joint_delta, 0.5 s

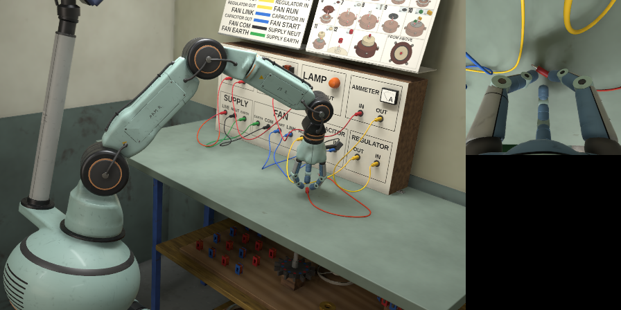R joints 30 25 82 19 60 103, 517 -234 33, 15 12 -98, -76 -62 -19, 20, tips 0 -18 146, 15 9 147, -16 9 146. Torso joints 101. Base. Camera -693 -1108 630, 67 66 -34, 72 -69 7

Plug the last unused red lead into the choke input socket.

R497513501503484497501t500499500i501500500m500500500 B500500500
